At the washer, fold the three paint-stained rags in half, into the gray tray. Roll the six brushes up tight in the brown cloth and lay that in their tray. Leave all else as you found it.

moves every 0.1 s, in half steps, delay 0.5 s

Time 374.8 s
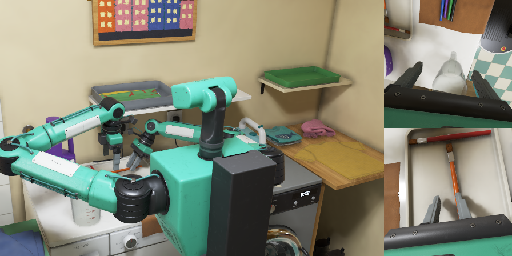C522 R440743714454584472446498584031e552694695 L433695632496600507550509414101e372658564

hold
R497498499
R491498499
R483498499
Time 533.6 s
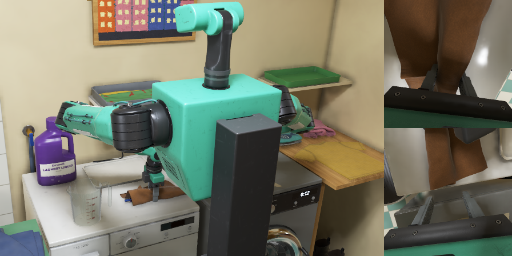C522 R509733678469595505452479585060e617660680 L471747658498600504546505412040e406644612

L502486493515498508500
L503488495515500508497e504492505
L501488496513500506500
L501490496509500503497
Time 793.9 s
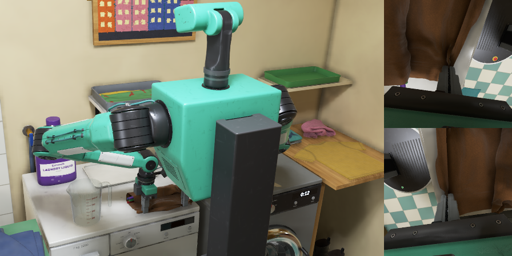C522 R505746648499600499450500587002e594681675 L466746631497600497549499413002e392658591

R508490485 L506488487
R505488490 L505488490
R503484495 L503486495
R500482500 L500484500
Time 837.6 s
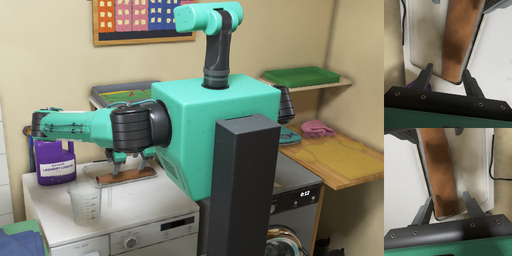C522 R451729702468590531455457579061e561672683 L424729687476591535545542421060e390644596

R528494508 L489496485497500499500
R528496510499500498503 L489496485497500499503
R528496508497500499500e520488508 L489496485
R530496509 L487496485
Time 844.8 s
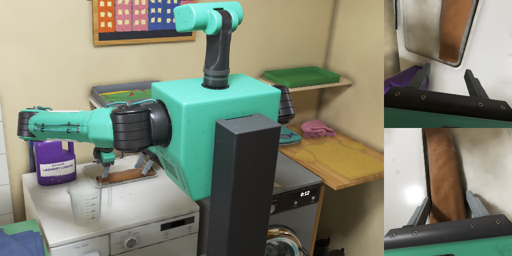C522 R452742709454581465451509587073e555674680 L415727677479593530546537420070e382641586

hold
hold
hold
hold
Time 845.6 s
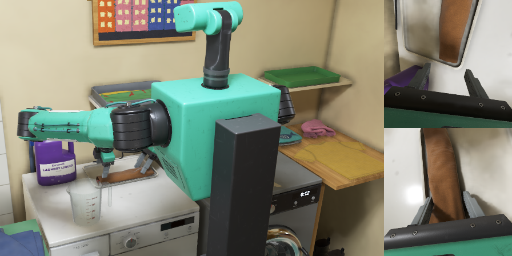C522 R452742710454581464451511586062e553673680 L415727677479593530546537420070e382641586

R502502499505500503496
R501502497505500503500
R503502497505500503496
R503502497506500504500
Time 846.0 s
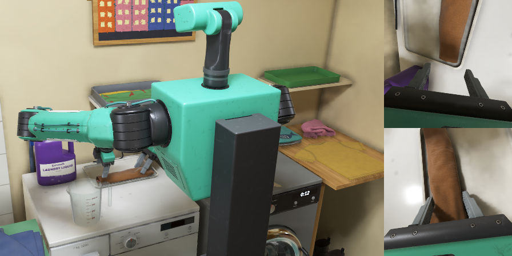C522 R451742710454581465451509586059e553674680 L415727677479593530546537420070e382641586

R501502497505500503500
hold
hold
hold
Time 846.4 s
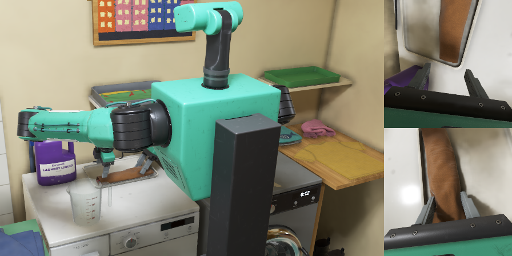C522 R451743710452582468450505587051e555674680 L415727677479593531546537420070e382641586

R501498497500500500497
R501498497500500500509
R501498497501500502497
hold
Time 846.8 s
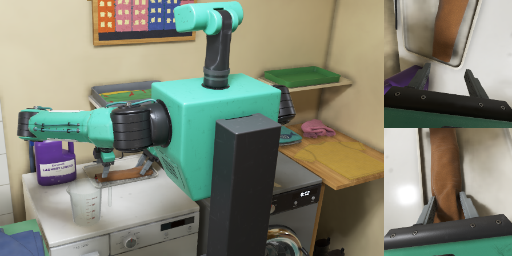C522 R452744710451582470450502587048e556675680 L415727677479593530546537420070e382641586

hold
hold
R504498499502500499509
R503500497502500499497
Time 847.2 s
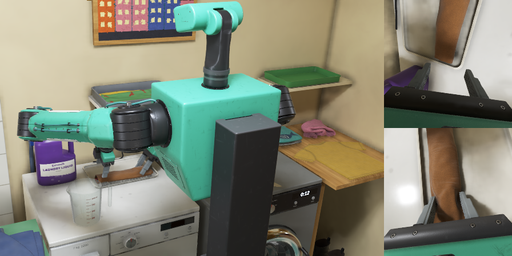C522 R451744710451582470450502587047e556675680 L415727677479593530546537420070e382641586

hold
hold
hold
hold
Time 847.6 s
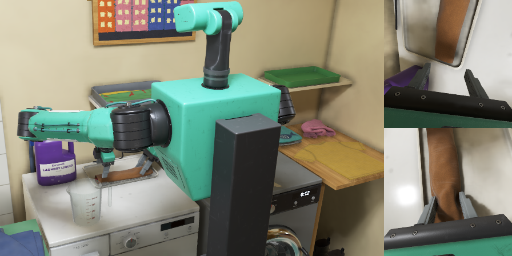C522 R451744710450582470450501587045e557675680 L415727677479593530546537420070e382641586

hold
R503498497503500501500
hold
R501500497500500500496
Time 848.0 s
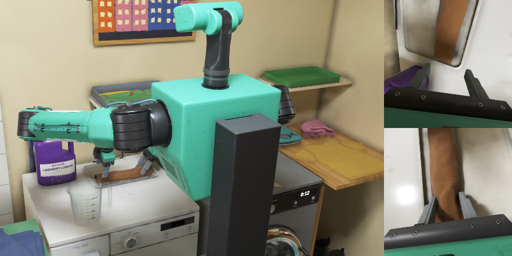C522 R452744710450582471450501587044e557675680 L415727677479593531546537420070e382641586

R501500497500500500509
hold
hold
hold
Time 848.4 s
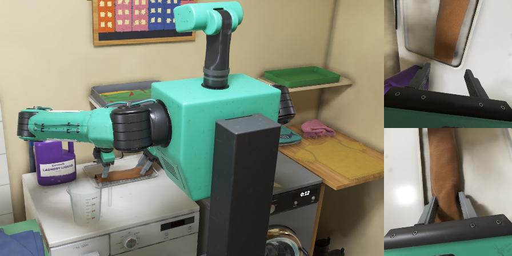C522 R452744710450582472450500587044e558676680 L415727677479593530546537420070e382641586

hold
hold
hold
R501498497497500499510
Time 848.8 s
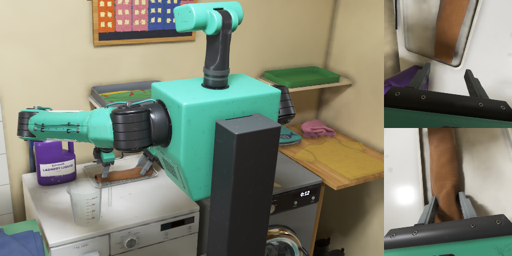C522 R452744710450582472450500587044e558676680 L415727677479593530546537420070e382641586

R500496500495500497507
R498492501492500496503
R500490500492500494500
R499492498492500494505
R500492500492500496500
R502494499495500497509
R503496497
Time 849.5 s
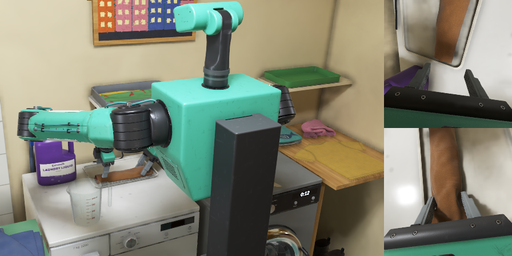C522 R452744710451582470450502587052e557676680 L415727677479593530546537420070e382641586

R503498495500500500509
R504500494
R504500494503500501509
hold
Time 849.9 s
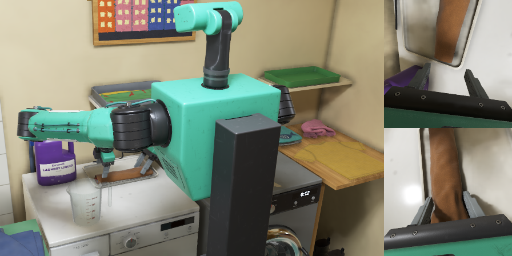C522 R451743710454581465451509586062e553674680 L415727677479593530546537420070e382641586

R506498498
R509498501
R511498503
R511498503
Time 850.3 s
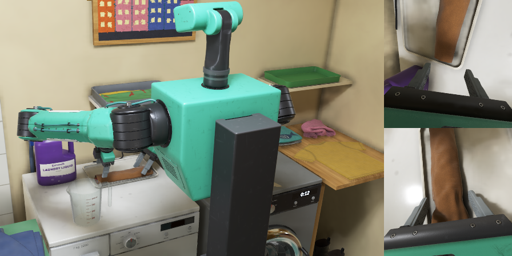C522 R452743710454581464451510586080e553674680 L415727677479593531546537420070e382641586

R513498502
R513498502
R512498505
R512498505
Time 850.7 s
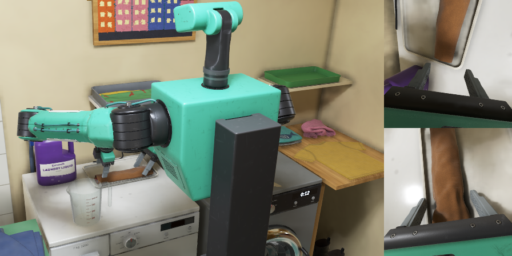C522 R452743710454582465451509586089e555674680 L415727677479593531546537420070e382641586

R512498505
R512498505
R512496505
R511496503
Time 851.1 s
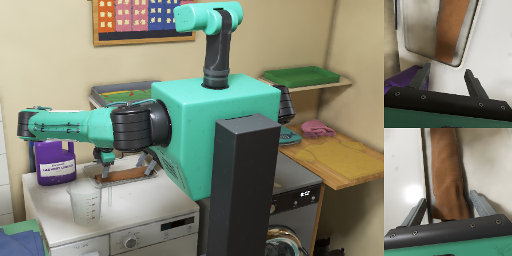C522 R455743711454582465451509586089e556674680 L415727677479593530546537420070e382641586

R511498503
R512498505
R509498503
hold
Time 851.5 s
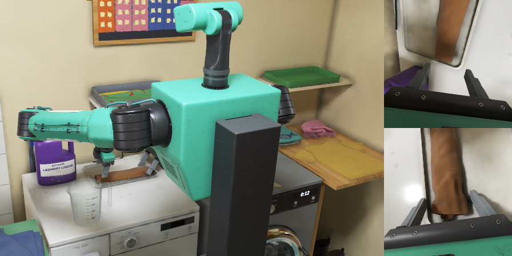C522 R457743712454582465451509586089e558674681 L415727677479593530546537420070e382641586

hold
hold
R502496499500500500495
R500496500
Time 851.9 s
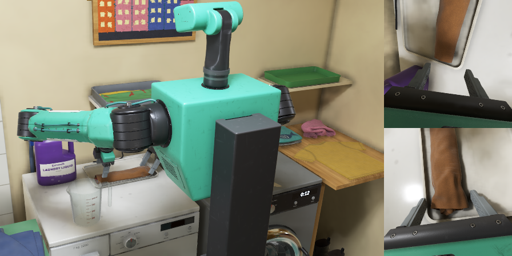C522 R459743713454582465450509586089e559674681 L415727677479593530546537420070e382641586

R500496500500500500495
R500498500
R500498500500500500496
R500496500
R500496500500500500495
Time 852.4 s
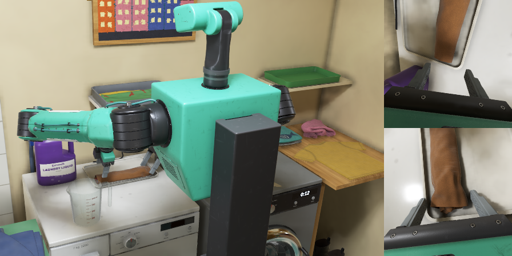C522 R460743714454582465450509586084e560674681 L415727677479593530546537420070e382641586

R500496500
R500498500497500499494
R500498500497500499495
R500498500500500500496
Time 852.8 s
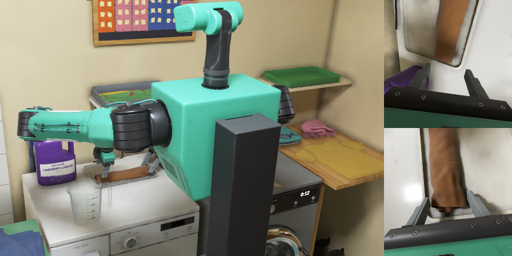C522 R459743714454582465451509586075e559674681 L415727677479593530546537420070e382641586

R501498497505500503500
R503500497505500503497
R503502497505500503500
R501502497505500503496
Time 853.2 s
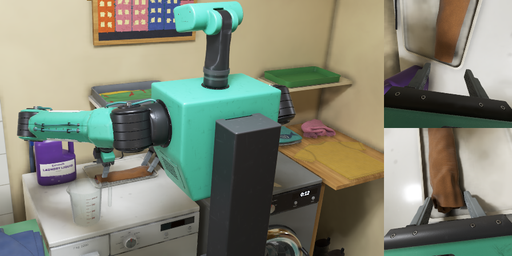C522 R459742715454581464451510586064e558674681 L415727677479593530546537420070e382641586

R501502497506500504500
R501500497506500504496
R503500497505500503500
R503500497504500501500e501496504
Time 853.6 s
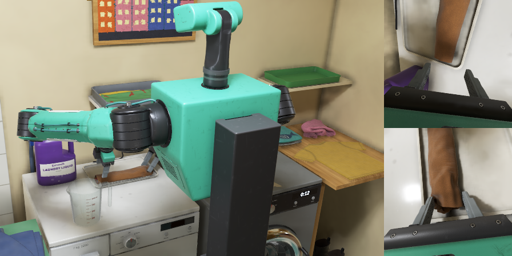C522 R459743715454582466450508586057e559674681 L415727677479593530546537420070e382641586

hold
hold
hold
R499496498501500502497
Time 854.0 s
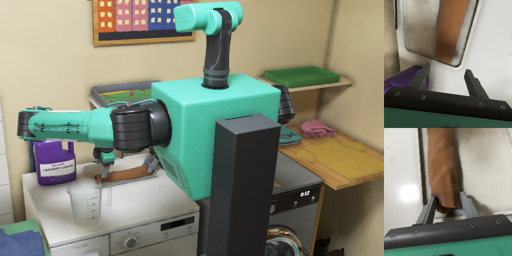C522 R459744715451582469450504587049e561675681 L415727677479593530546537420070e382641586

R501498497501500502508
R503498497500500500497
hold
R501498497503500501497
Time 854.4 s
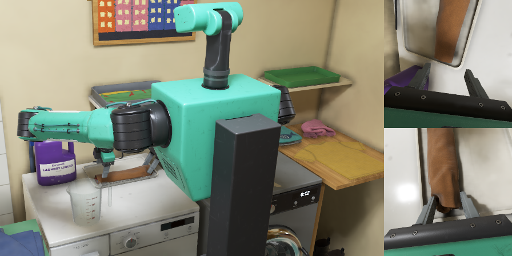C522 R459744715451582470450502587049e562675681 L415727677479593530546537419070e382641586

hold
R503498497500500500497
R503498497
R503498497500500500497
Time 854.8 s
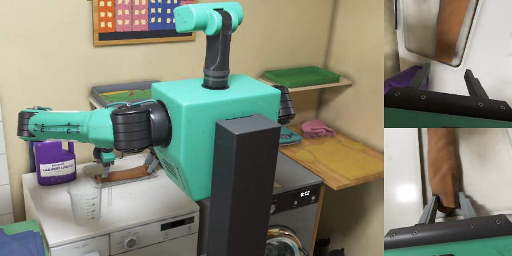C522 R459744714451582470450502587043e562675681 L415727677479593530546537420070e382641586

hold
hold
R501498497503500501500
hold
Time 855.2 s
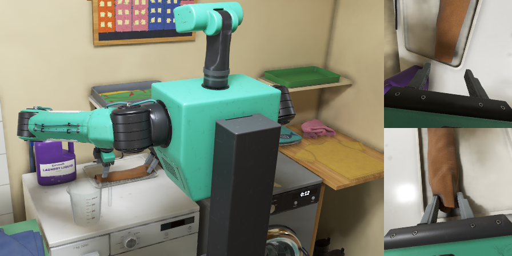C522 R459744714451582471450501587037e563675681 L415727677479593530546537420070e382641586

hold
hold
hold
hold
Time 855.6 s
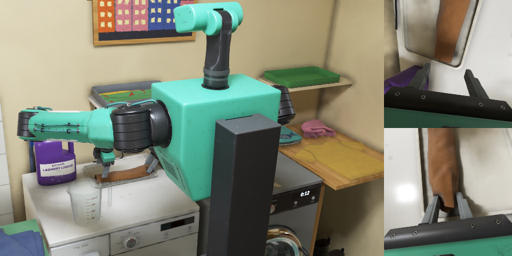C522 R459744714450582471450501587034e563675681 L415727677479593530546537420070e382641586

hold
hold
hold
hold
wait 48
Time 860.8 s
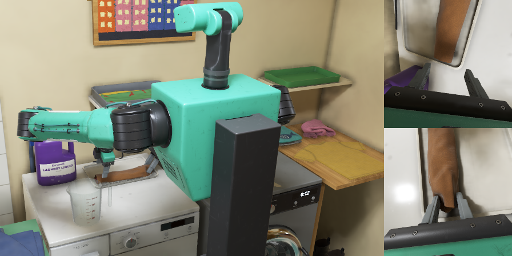C522 R459744714450582472450500587034e564675681 L415727677479593530546537420070e382641586

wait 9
R501498497500500500503
R501498497500500500508
R501496497
R501496497497500499503
hold
R502496499500500500505
R502496499500500500500
R502496499500500500504
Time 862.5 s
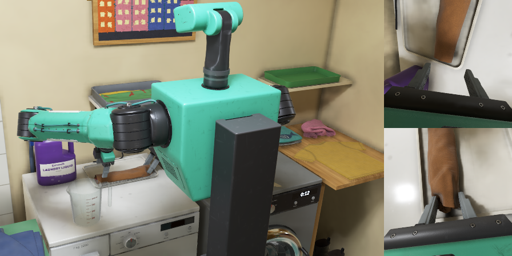C522 R459744714450582472450500587042e564675681 L415727677479593530546537420070e382641586

hold
R501496497500500500504
R501496497
R502494499500502500506
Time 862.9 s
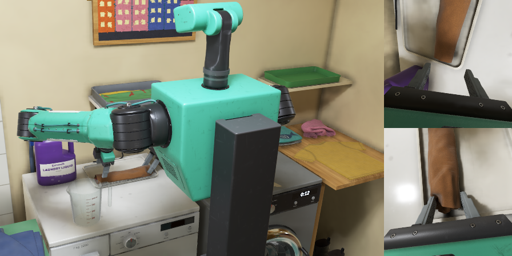C522 R459744714450582471450501587050e563675681 L415727677479593530546537420070e382641586

R502492499
R501492497500500500504
R501492497
R501492497503500501506
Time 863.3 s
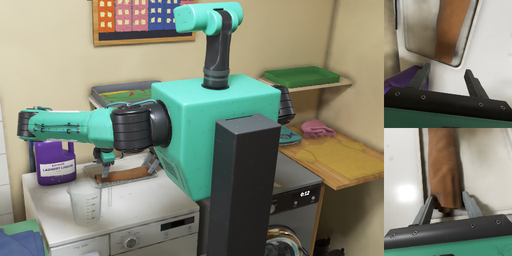C522 R459743714451582470450501587058e563675681 L415727677479593530546537420070e382641586

R501492497
R501494497
hold
hold
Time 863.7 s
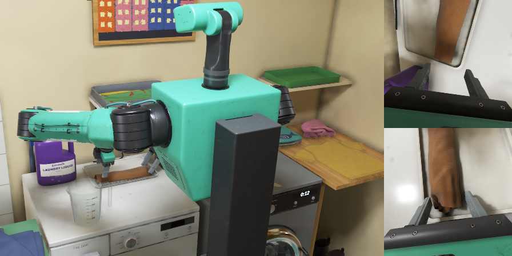C522 R459742714451582471451501587068e563675682 L415727677479593530546537420070e382641586

hold
R496498495
R493498492500500500505
R488496489
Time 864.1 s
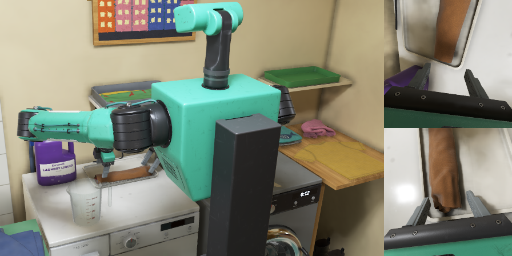C522 R459741714450582472451500587074e564675682 L415727677479593530546537420070e382641586

R483496487
R479498486
R478498484
R476498483
R476498483
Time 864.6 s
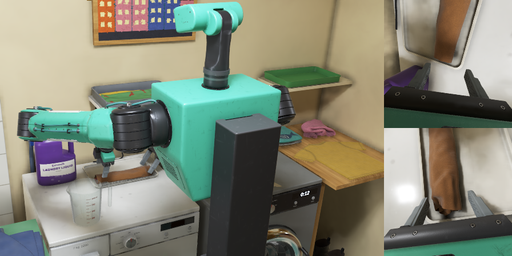C522 R458741713450582472451500587079e564675682 L415727677479593530546537420070e382641586

R476498483
R473496481
R474496483
R474498483
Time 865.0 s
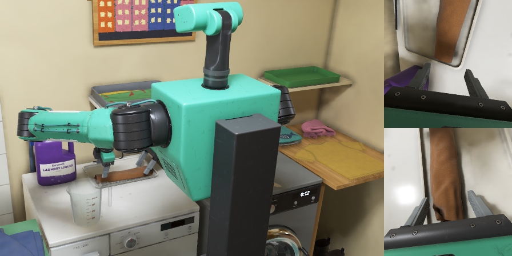C522 R453741710450582471451500587079e560675681 L415727677479593530546537420070e382641586

R476498483
R476498483
R475498481e469492495
R473498481
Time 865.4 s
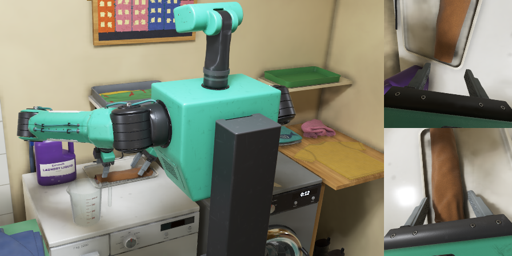C522 R447741707450582472451500587079e556675680 L415727677479593530546537420070e382641586

R476498483
R476498483
R481496485
R486496490
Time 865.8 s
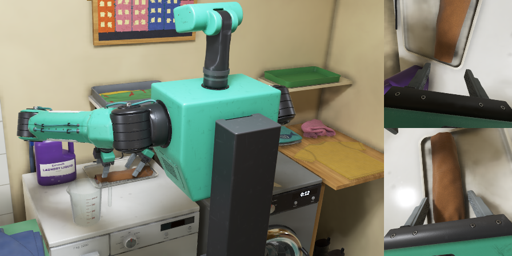C522 R441741704450582472451500587079e551676679 L415727677479593530546537420070e382641586

R494498494
hold
hold
hold
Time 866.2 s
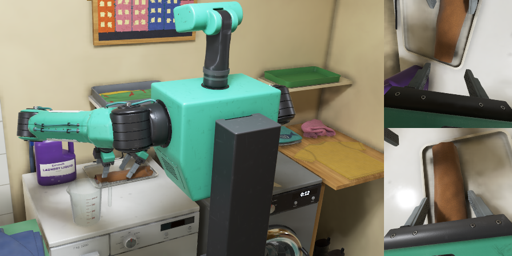C522 R436741701450582472451500587079e546675677 L415727677479593530546537420070e382641586

hold
R504496499
hold
R504498499
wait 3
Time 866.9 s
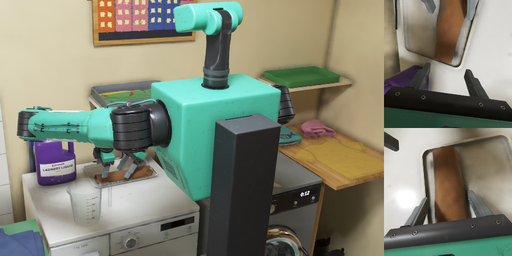C522 R434741700450582472451500587079e544675677 L415727677479593531546537420070e382641586

R501498497
R499500496496500499500
R496500495492500496500
R494500494492500496500
R494500494494498496497
R496502495494500496500
R496498495495500497500
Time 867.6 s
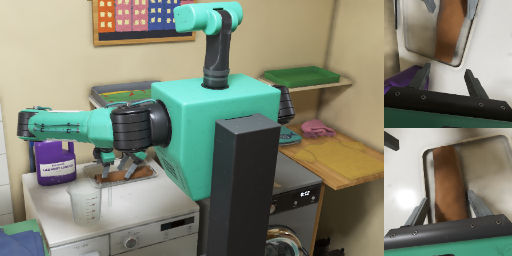C522 R434741700450582472451500587079e544675677 L415727677479593531546537420070e382641586

hold
R503498497
hold
R504498499500500500497
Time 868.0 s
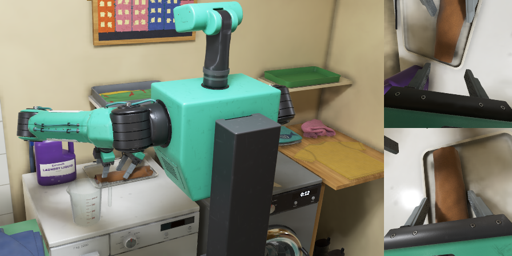C522 R433742699453582467450506587077e540674675 L415727677479593530546537420070e382641586

R502498499
R500498500500500500497
R500498500
hold
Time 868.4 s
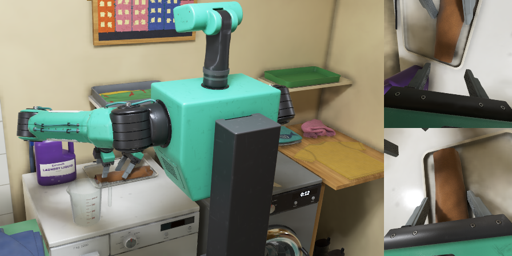C522 R432742698454582465451509586076e538673675 L415727677479593531546537420070e382641586

hold
R504498499500500500497
R502498499
hold
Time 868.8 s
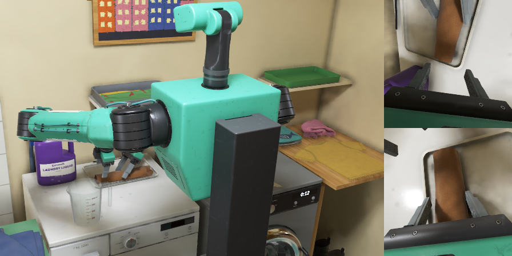C522 R432743699454582465451509586070e537673674 L415727677479593531546537420070e382641586

hold
hold
R504498499501500502497
R503498501
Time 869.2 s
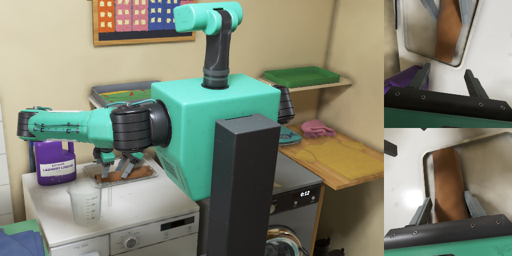C522 R432743699454582465451509586067e537673674 L415727677479593531546537420070e382641586

R502498499502500499497
R501498497503500501500
R503500497505500503497
hold
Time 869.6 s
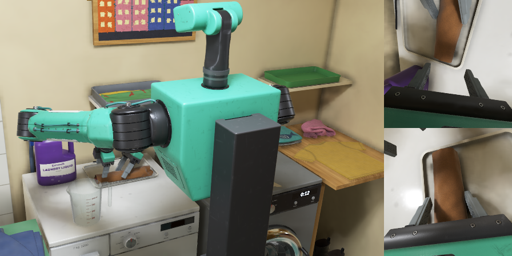C522 R432743699454582465451509586067e536673674 L415727677479593531546537420070e382641586

R504500499503500503497
R504502499503500503500
R503502497505500503497
R503500497505500503500
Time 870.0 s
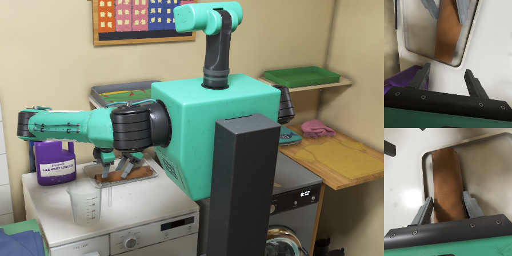C522 R432743699453582466450508586061e537673674 L415727677479593531546537420070e382641586

R504502499504500501497
hold
R502500499500500500490
R502498499498500501490
